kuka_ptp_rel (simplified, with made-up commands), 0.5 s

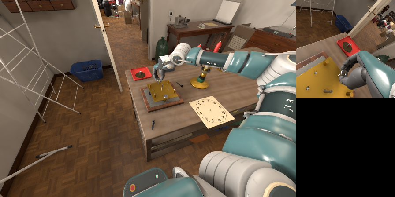R joints 113 67 -117 104 -96 47 -157, 570 -261 953, 0 0 -100, 95 31 0, 17, tips 16 30 125, 24 61 125, 6 64 125, -10 43 56, -22 42 51. Torso joints 640. Base. Head -20 50. Camera 125 -31 1357, 60 -22 -77, -34 -94 0

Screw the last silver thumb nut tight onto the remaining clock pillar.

PTP_REL {A1 -1.35, A2 -0.38, A3 -0.27, A4 -0.46, A5 -0.93, A6 -1.37, A7 0.40}
GRIP(2.2)
